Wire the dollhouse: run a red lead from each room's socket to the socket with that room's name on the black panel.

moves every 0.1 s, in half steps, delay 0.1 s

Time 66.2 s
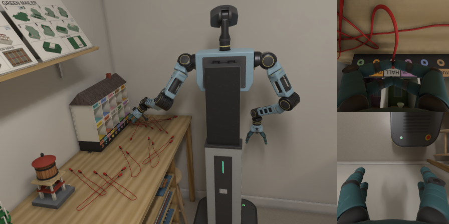C521 R639739684500600500404500527112t519434631i519566631m481566631r481434631e666644624 L411698721432570521470500404002t519509609i519491609m481495608r481506608e483636644

L473520511500502497500t500488490i500518483m500515485r500485486
L480512506t500487488i500519481m500517483r500483484
L487504505t500486488i500520480m500517482r500483483
L490502502t500488490i500517484m500515486r500486487
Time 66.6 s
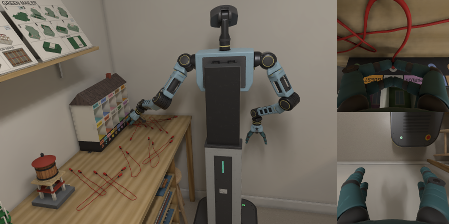C521 R639739684500600500404500527112t519434631i519566631m481566631r481434631e666644624 L406702723433571522469500405002t519509609i519491609m481496607r481505607e480636650

L490498502t500491493i500514489m500511491r500489491
L487498502t500493495i500511492m500508494r500492494
L486498503
L486498503
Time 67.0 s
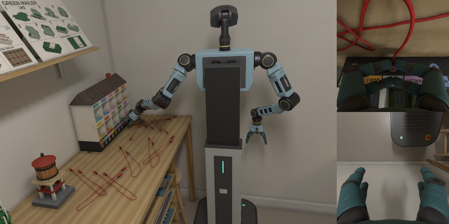C521 R639739684500600500404500527112t519434631i519566631m481566631r481434631e666644624 L404702724433571522469500405002t519509609i519491609m481495608r481506608e479636651

L489500503
L486500503i500512491m500510492r500491493
Lt500491493i500514489m500512490r500489491
Lt500490492i500516487m500513488r500487489
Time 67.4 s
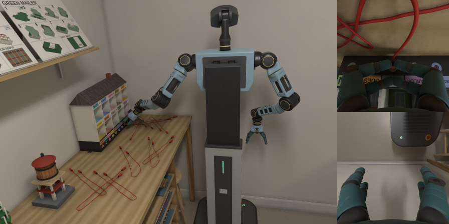C521 R639739684500600500404500527112t519434631i519566631m481566631r481434631e666644624 L402702724433571522469500405002t519509609i519491609m481495608r481506608e478635653

Lt500488490i500517484m500515485r500485486
Lt500487489i500519482m500517483r500484484
Lt500486487i500520479m500518481r500482482
Lt500486488i500520480
L494498500502500507500t500484485i500522476m500519478r500481479
L496496502505500515500i500523475m500520477
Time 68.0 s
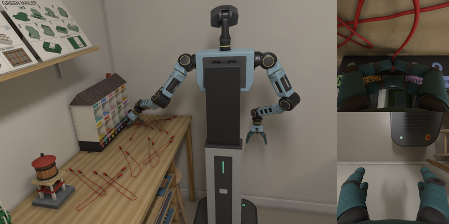C521 R639739684500600500404500527112t519434631i519566631m481566631r481434631e666644624 L402702725433571522469500405002t519509609i519491609m481496608r481505607e478635653

L494494500509500525500r500480478
L494494500509500531500
L493496502509500528500
L489500503
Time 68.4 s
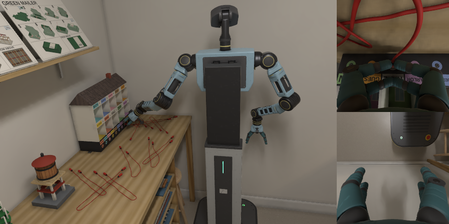C521 R640739684500600500404500527112t519434631i519566631m481566631r481434631e666644624 L402701725426563524469500405002t519509608i519491609m481496608r481505607e482638652

L485502505
L480502506
L482502505
L480502506
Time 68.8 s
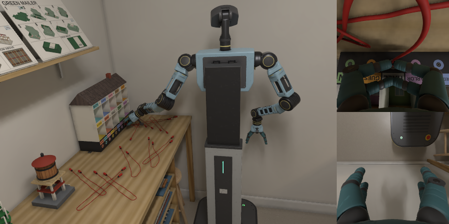C521 R640739684500600500404500527112t519434631i519566631m481566631r481434631e666644624 L401701725422557525469500405002t519509608i519491609m481496608r481505607e484640653

L478502506
L478500506
hold
hold
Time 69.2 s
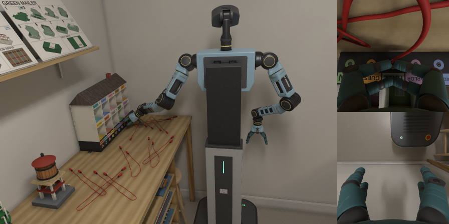C521 R640739684500600500404500527112t519434631i519566631m481566631r481434631e666644624 L401701725422557525469500405002t519509608i519491609m481496608r481505607e484640654

L492496503
L501496499m500520478r500481479
L504496498t500489490i500517483m500514485r500486486
L503496497t500499497i500504494m500500496r500500497
L503496497t500507501i500493500m500488501r500511502
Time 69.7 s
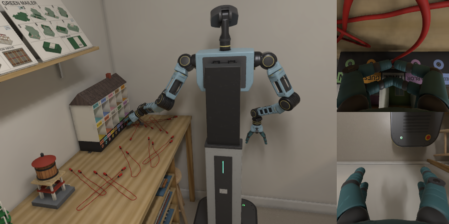C521 R639739684500600500404500527112t519434631i519566631m481566631r481434631e666644624 L401701725422557525469500405002t519509608i519491609m481496608r481505607e484640653

Lt500509501i500491500m500488501r500512502
Lt500509502i500490502
Lt500504501i500495501m500494501
hold
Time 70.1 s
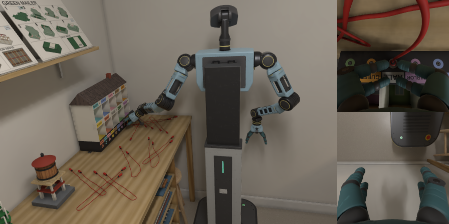C521 R639739684500600500404500527112t519434631i519566631m481566631r481434631e666644624 L401701725421556525469500405016t519517609i519484608m481486608r481515609e484640653

L503498497t500499500
L513492495500500497500i500501500
L524486492498498496500
L539478488497498492500
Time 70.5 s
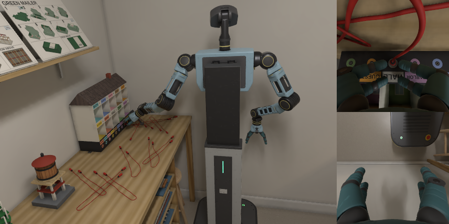C521 R639739684500600500404500527112t519434631i519566631m481566631r481434631e666644624 L402700725422557525469500405018t519517609i519483609m481483609r481517609e485640652

L550472484495496490500
L558466483497496489500
L557466480497494489500
L543468475498482490500
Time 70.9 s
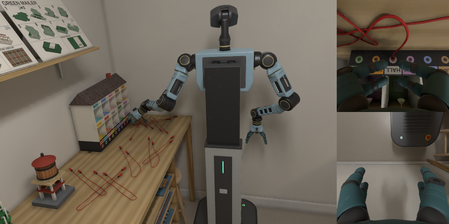C521 R639739684500600500404500527112t519434631i519566631m481566631r481434631e666644624 L410696722425562522471500404017t519517609i519483609m481483609r481517609e486639646

L527472468498470493500
L513476463498458496500
L506478459500454497500
L504480457500452497500
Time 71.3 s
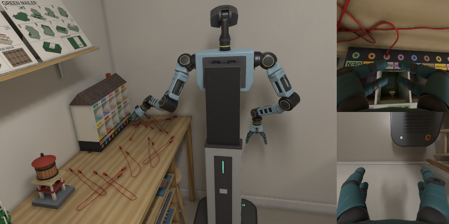C521 R639739684500600500404500527112t519434631i519566631m481566631r481434631e666644624 L415692717425565510487500401017t519517609i519483609m481483609r481517609e489640644

L503480453500452500500
L504482449499452499500
L503482448500452500500e508510521
L500484445500452500500
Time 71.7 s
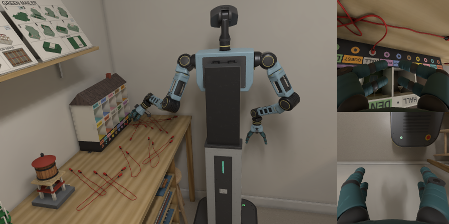C521 R639739684500600500404500527112t519434631i519566631m481566631r481434631e666644624 L416689709426566489514500401017t519517609i519483609m481483609r481517609e492643647

L500486445500452500500
L498488443500452497500
L498490443500452497500
L497492442500452497500
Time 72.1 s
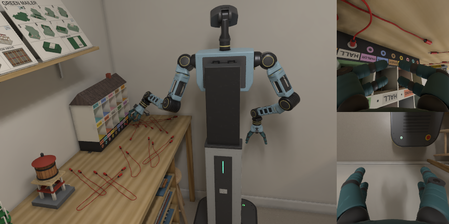C521 R639739684500600500404500527112t519434631i519566631m481566631r481434631e666644624 L416687699432567470540500409017t519517609i519483609m481483609r481517609e493644650

L498494443500452500500
L498498443500452500500
L498500443500454500500
L498502446501454499500
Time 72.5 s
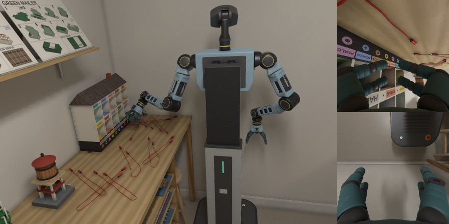C521 R639739684500600500404500527112t519434631i519566631m481566631r481434631e666644624 L415686689443567453564500423017t519517609i519483609m481483609r481517609e494645654

L498504446501454499500
L499508449501452499500
L500512450501452499500
L500516453501454499500
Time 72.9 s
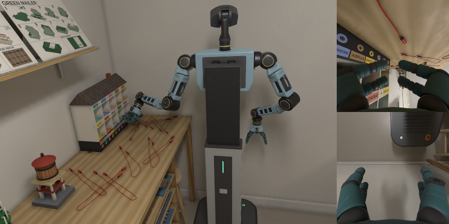C521 R639739684500600500404500527112t519434631i519566631m481566631r481434631e666644624 L415687680458568440582500442017t519517609i519483609m481483609r481517609e493646658

L500518456501454499500
L502522458501454499500
L502524463500454500500
L505526469501458501500
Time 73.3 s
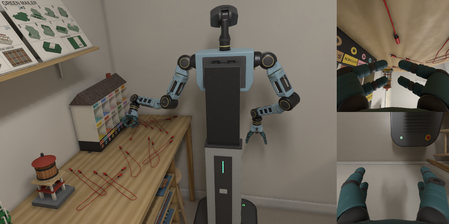C521 R639739684500600500404500527112t519434631i519566631m481566631r481434631e666644624 L416690673476569432594500466017t519517609i519483609m481483609r481517609e490645664

L505524477501464501500
L505520483503472500500
L505516489501480499500
hold
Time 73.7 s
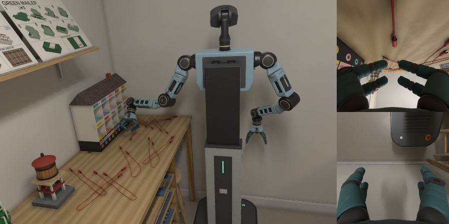C521 R639739684500600500404500527112t519434631i519566631m481566631r481434631e666644624 L416695669490569429599500486017t519517609i519483609m481483609r481517609e486643669

hold
hold
hold
L503528497501498501500
L503556497
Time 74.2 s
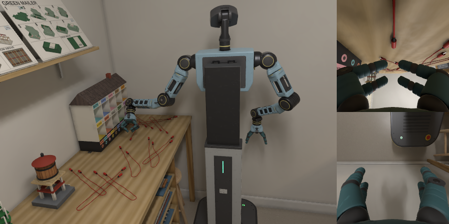C521 R639739684500600500404500527112t519434631i519566631m481566631r481434631e666644624 L417696669493569428599500489017t519517609i519483609m481483609r481517609e485642670

L504568496
L503560497
L503542497
L503528500
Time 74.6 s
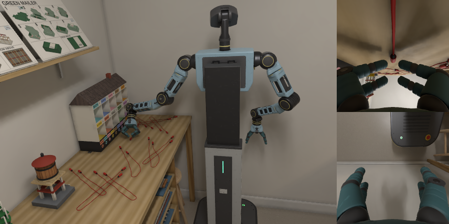C521 R639739684500600500404500527112t519434631i519566631m481566631r481434631e666644624 L417706668493569428600500491017t519517609i519483609m481483609r481517609e484641673

L501514499
hold
hold
hold
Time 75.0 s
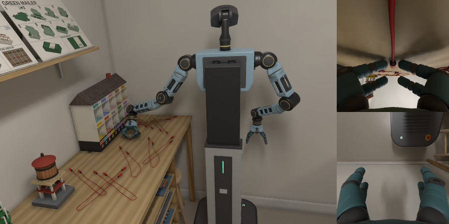C521 R639739684500600500404500527112t519434631i519566631m481566631r481434631e666644624 L417708668493570429600500491017t519516608i519483608m481483609r481517609e483640675

Lt500501501
L501502499t500496501i500504501m500505500r500495500
hold
Li500504500
Lt500495500i500505500m500505500r500495500
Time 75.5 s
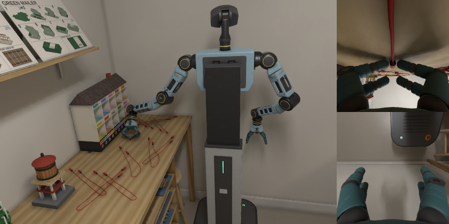C521 R639739684500600500404500527112t519434631i519566631m481566631r481434631e666644624 L417708668493570429600500490011t519514609i519486609m481486609r481514609e483640674

Lt500495500i500505500m500505500r500495500
Lt500495500r500495500
Lt500495500i500505500m500505500r500495500
Lt500501500i500499500m500505500r500495500
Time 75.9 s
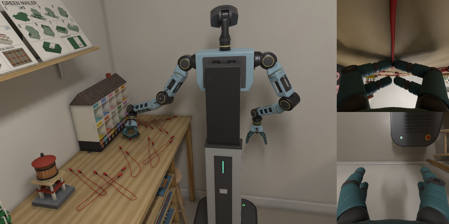C521 R639739684500600500404500527112t519434631i519566631m481566631r481434631e666644624 L417708668493570429600500490003t518509609i519490609m481491609r481509609e483640674

Lt500500499i500501499m500501499r500499499
Lt500497498i500505497m500503497r500497497
L501500499
L501492499t500497499i500504498
L501484499t500497498i500505497m500503498r500497498
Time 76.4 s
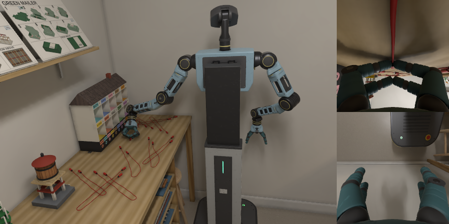C521 R639739684500600500404500527112t519434631i519566631m481566631r481434631e666644624 L417708668493570429600500490002t518509609i519490608m481493608r481506608e483640674

L501470499t500496497i500506496m500504497r500496497
L503458497t500496498m500503498r500496498
L503450497t500497498i500505497r500498498
L503452497r500497498
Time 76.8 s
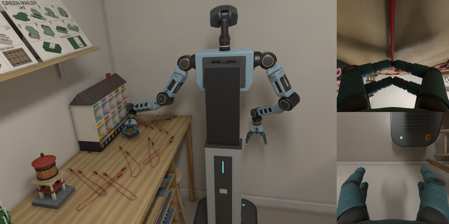C521 R639739684500600500404500527112t519434631i519566631m481566631r481434631e666644624 L417704669493570429600500490002t519508609i519490609m481494607r481506608e484641672

L501464499t500496497i500506496m500504498r500496497
Li500507495m500504497r500495497
Li500506496m500503498r500496497
Lt500497498i500505497m500502499r500498499
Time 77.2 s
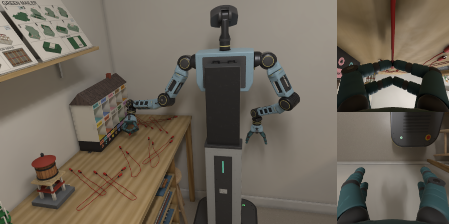C521 R639739684500600500404500527112t519434631i519566631m481566631r481434631e666644624 L417698668493570429600500490002t519508609i519490609m481494607r481506608e486642670

hold
hold
L500492500499508501500t500495496i500507495m500505496r500495496
L497484503499518501500t500493495i500511493m500508494r500492494
L496470507500530500500i500511492r500492493
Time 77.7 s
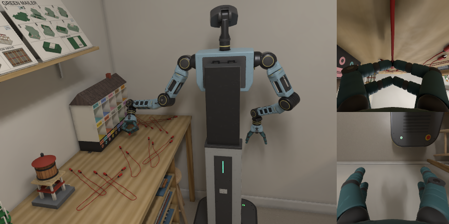C521 R639739684500600500404500527112t519434631i519566631m481566631r481434631e666644624 L417697669491569429599500488002t519508609i519490609m481494608r481506608e486642670

L496460513500540500500m500508494r500492494
L496452516500546500500
L498446520500548500500t500492493i500513489m500510492r500490492
L496442521500548500500t500490492i500515487m500511490r500488490
